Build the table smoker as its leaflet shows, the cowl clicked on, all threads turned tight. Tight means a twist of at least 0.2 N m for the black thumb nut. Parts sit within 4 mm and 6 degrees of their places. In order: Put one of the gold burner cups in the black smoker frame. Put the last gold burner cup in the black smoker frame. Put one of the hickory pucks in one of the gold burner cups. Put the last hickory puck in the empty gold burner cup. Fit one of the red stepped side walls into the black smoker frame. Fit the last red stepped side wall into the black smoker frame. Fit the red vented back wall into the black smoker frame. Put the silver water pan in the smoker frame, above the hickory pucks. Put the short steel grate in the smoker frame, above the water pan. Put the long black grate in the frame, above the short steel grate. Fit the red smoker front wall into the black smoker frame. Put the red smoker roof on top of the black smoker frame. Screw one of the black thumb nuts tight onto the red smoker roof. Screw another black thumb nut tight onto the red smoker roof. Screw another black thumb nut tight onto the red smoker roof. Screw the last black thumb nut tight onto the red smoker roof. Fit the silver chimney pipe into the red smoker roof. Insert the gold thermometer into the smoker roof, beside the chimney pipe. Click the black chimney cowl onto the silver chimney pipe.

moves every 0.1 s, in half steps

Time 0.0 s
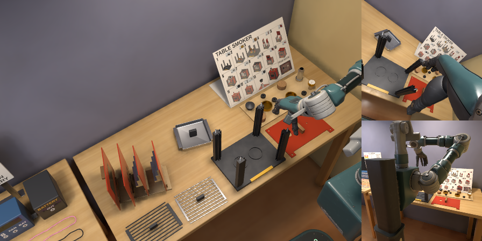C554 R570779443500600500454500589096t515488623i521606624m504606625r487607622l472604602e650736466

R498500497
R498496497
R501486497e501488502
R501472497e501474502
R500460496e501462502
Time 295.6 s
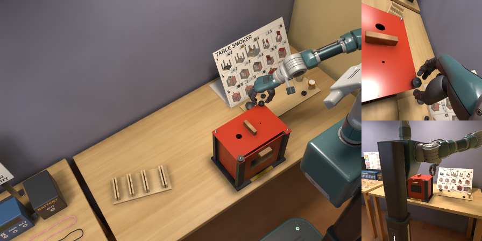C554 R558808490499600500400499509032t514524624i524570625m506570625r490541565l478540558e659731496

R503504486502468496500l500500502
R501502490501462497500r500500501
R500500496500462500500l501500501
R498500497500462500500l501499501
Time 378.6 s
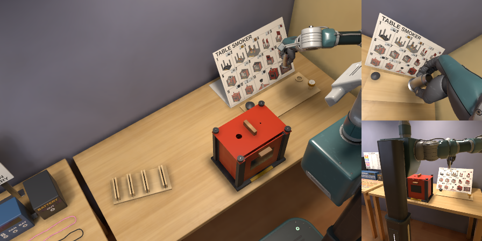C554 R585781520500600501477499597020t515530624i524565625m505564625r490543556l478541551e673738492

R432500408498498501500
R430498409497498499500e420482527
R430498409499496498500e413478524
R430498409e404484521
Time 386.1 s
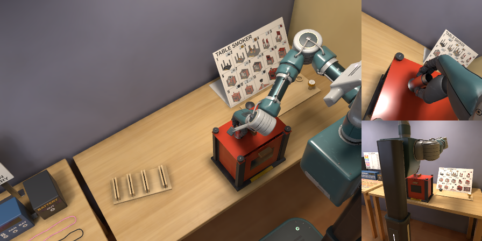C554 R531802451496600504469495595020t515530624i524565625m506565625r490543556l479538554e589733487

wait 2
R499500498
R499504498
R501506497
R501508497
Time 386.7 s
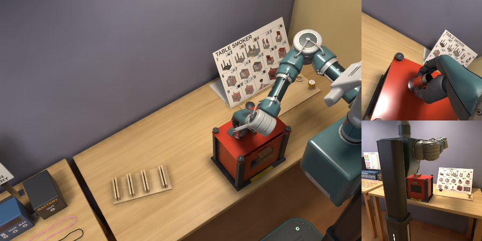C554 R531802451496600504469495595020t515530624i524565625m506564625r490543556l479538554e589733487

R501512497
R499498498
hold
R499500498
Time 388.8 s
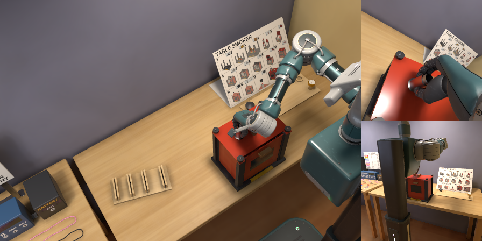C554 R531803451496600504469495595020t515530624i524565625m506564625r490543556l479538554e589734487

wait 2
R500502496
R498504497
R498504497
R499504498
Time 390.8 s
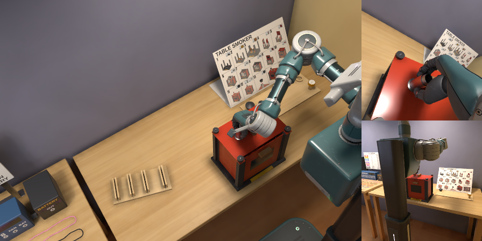C554 R531803451496600504469495595025t515527624i524568625m506567625r490543556l479538554e589734487

Rt500495500i500505500m500505500r500499501
R501494497t500490500i500510500m500510500r500498503l500500502
R501476497t500487500i500512500m500513500r500497504
R501456497r500498506l500501504
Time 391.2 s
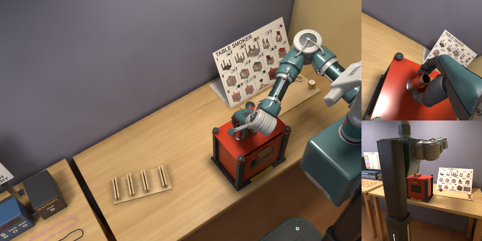C554 R531800451496600504469495595047t515516624i524579625m506578626r490541560l479538556e589733487

R504434502i500504500r500500504
R513424513r500500504e534436505
R541444538500502500500e565430516
R567472564500504500500r500500502l500500501e595456534
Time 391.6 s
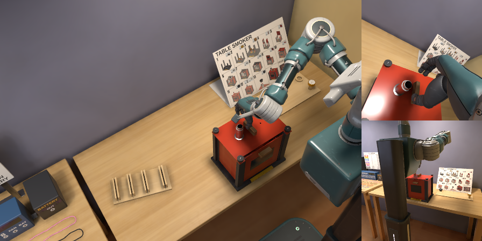C554 R536787456496600504470495595054t515513624i524581625m506581625r490540564l479539559e597722488

R581492579499504498500r500500502
R583496582
R581500579499502498500
R580500577500504500500e630508522
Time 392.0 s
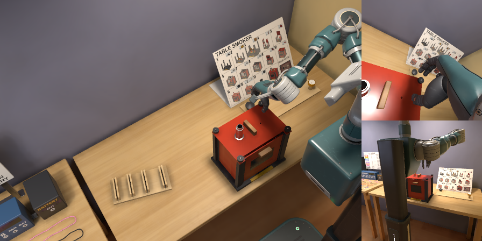C554 R554787474497600503472496596054t515513624i524581625m506581625r490540566l478539560e622722497

R580500577501504497500e632508511
R580498577501504497500e634518502
R580498577e636534494
R580498577500504500500
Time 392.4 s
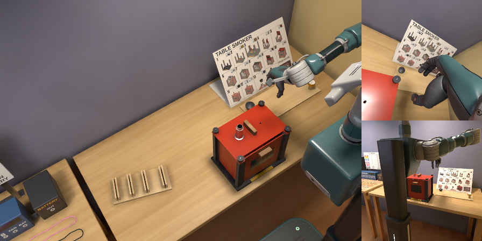C554 R571787490498600503474497597054t515513624i524581625m506581625r490540566l478539560e650725498

R580500577
R578500578500504500500
R578498578
R578498578501504497500e600524453
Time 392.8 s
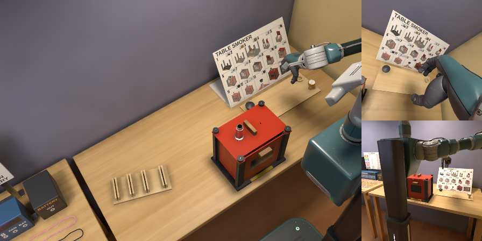C554 R588787507498600502476497597054t515513624i524581625m506581625r490540566l478539560e675733491

R579500580
R578502578500504500500
R580510577
R580516577500504500500
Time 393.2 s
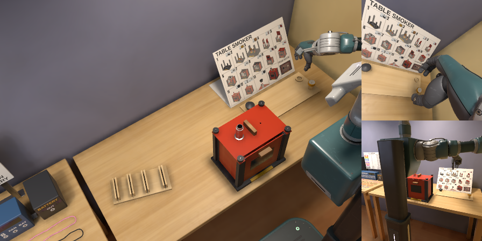C554 R605789524498600502479498598054t515513624i524581625m506581625r490540566l478539560e691739481

R577526577
R573536574502504499500
R569548568502504499500
R566560562
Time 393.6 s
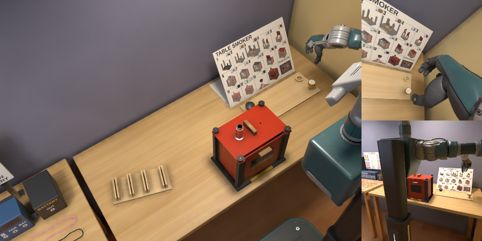C554 R621797540499600501481499598054t515513624i524581625m506581625r490540566l478539560e698743474

R557574556500504500500
R549586547
R538598537500504500500e494506509
R530604528e486506519
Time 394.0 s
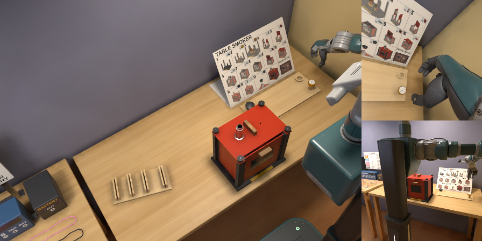C554 R631816550499600500483499599054t515513624i524581625m506581625r490540566l478539560e698746474

R519608519502504499500e477508527
R512606511e470512531
R505594504500502500500
R503578501500502500500
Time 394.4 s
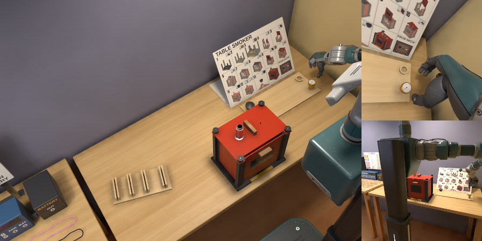C554 R634837552500600500485500599054t515513624i524581625m506581625r490540566l478539560e693748479

R501556497500502500500
R501534497500502500500
R498514497
R498504497
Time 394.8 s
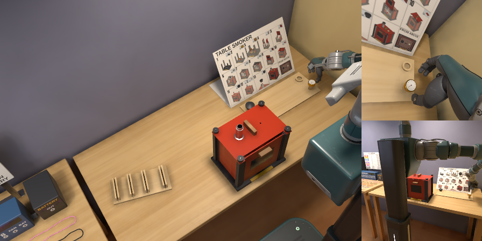C554 R634844552500600500486500599054t515513624i524581625m506581625r490540566l478539560e690750482

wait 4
R499496498
hold
hold
hold
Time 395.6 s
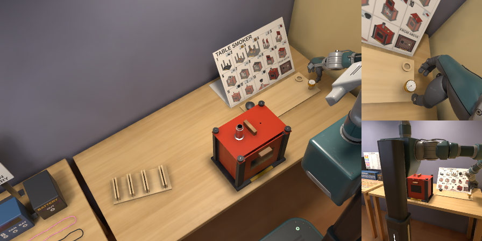C554 R634844553500600500486500599054t515513624i524581625m506581625r490540566l478539560e690750482

R500512496
R498528494
R498542494
R498546497
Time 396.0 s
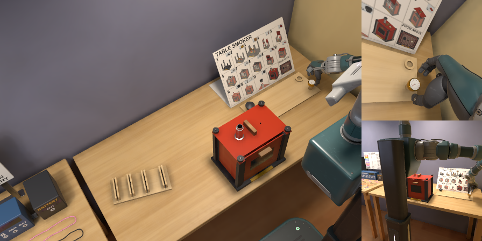C554 R634850552500600500486500599054t515513624i524581625m506581625r490540566l478539560e688752483

R498540497
R500528496
R500514496
hold
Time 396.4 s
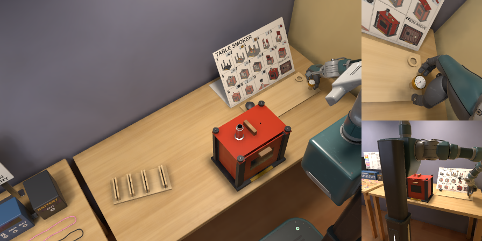C554 R634856552500600500486500599054t515513624i524581625m506581625r490540566l478539560e685755485

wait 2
Rt500506501i500494500m500494500
Rt500512501i500489500m500489500
Rt500512500i500488500m501488500
Rt500503500i500499500m501496500
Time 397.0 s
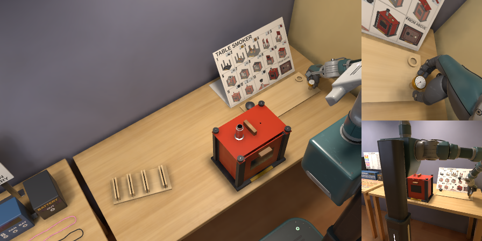C554 R634856552500600500486500599035t515522625i524572626m506572626r490540566l478539560e685755485

Rt501510498i499494499m500494498r500500499l500501499
Rt503525492i498487496m499488495r500500497l501501498
Rt504535486i498480494m499483493l501500497
Rt503533487i498483495m499483494r500500497l501501497
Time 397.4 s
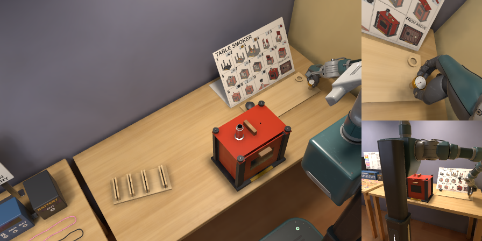C554 R634856552500600500486500599028t515527624i524569625m506569625r490540564l479539558e685755485

R501488497t502525491i498485496m500486495r500500497
R501470497t502524492i498486496r500500497l501500498
R499446498t501522493i499487497m500487496r500500497l500500498e519478488
R499424498t501520494i499489497m500489496l500500498e524468485
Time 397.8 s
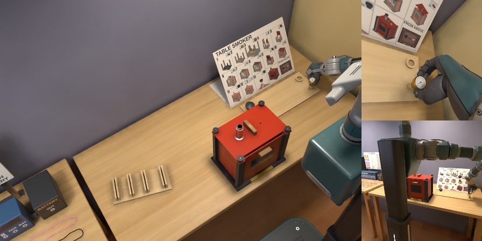C554 R634850552500600500486500599028t515527624i524569625m506569625r490540560l479540555e687752484

R497406495t501518495i498490498m500490497r500501497l500500498
R496396490t501517495l500501498
R490392485t501518495r500501498l500501498
R484392479t501520494i499489497m500489496
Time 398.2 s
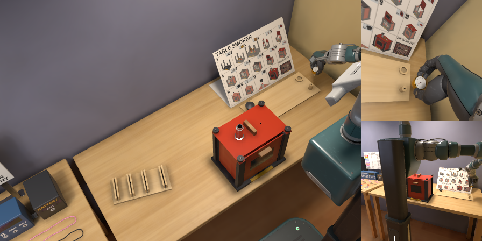C554 R633830551500600500486500599028t515526624i523569625m506569625r490541557l478541552e695747478

R475396471t502523493i499488497m500488496r499501499l500501499
R468402464
R458410453r500501499
R452418443500502500500t502522493r500501499
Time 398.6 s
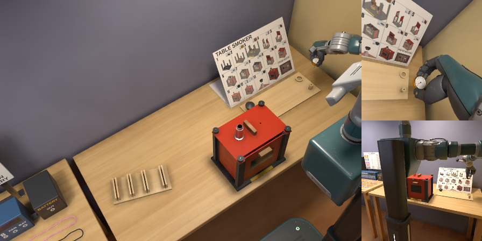C554 R626809544500600500486500599028t515526624i524568625m506569625r490542556l478542551e698745474

R445428436
R436440429
R431454425e476480522
R431466421e468472528
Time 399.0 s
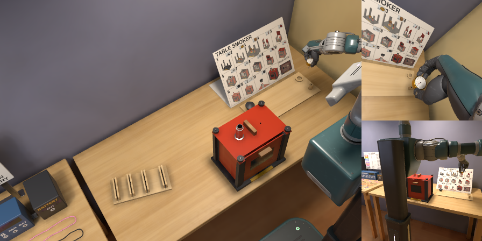C554 R614797530500600501487499599028t515526624i524568625m506569625r490543556l478542551e695742477

R429476417e458474534
R426484414499500498500
R426492414
R426496417
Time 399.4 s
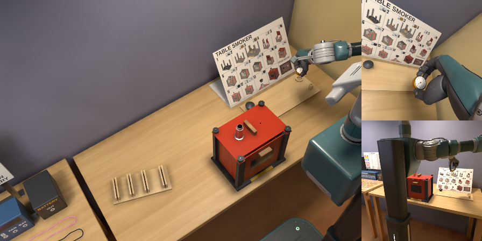C554 R599793514500600501487499599028t515526624i524568625m506569625r490543556l478542551e684737485

R426498417t502521494i498489497m500489496e417472545
R426498414e406470543
R426498414e394472539
R426500414e387478534
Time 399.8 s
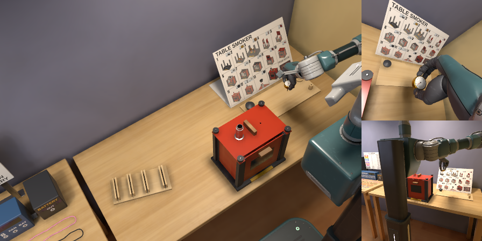C554 R583793497500600501487499599028t515526624i524568625m507569625r490543556l478542551e664731495

R428502416500502500500e375482527
R428502416e373488519
R428502416e372492510
R429504417e374496499
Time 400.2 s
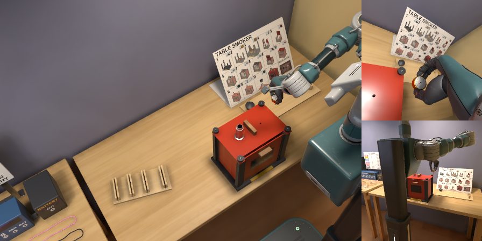C554 R568793480500600501488499599028t515526624i524568625m507569625r490543556l478542551e637728499

R435506423e384486489
R444506434e401472478
R459506450e428478480
R473508465e455494488
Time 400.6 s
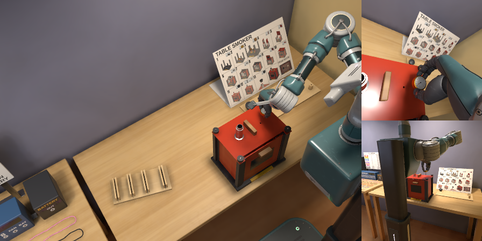C554 R556794466500600501488499599028t515526624i524568625m507569625r490543556l478542551e615724496

R485508481t501514497i498492498m500493498
hold
hold
Ri499493498
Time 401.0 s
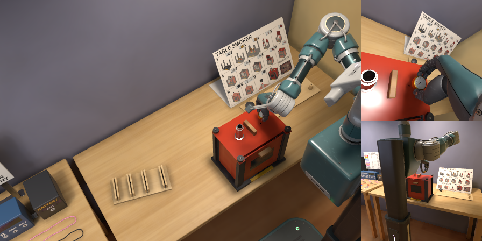C554 R554796464500600501488499599029t514525624i524568625m507569625r490543556l478542551e611724495

hold
hold
R498500497
hold
hold
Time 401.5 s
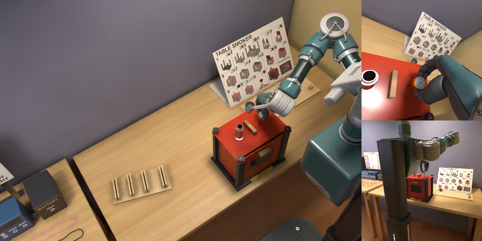C554 R554796464500600501488499599029t515525624i524568625m507569625r490543556l478542551e611724495

hold
R499502498
R497506499498500501500
R497510502497500502500
R497510502497500502500
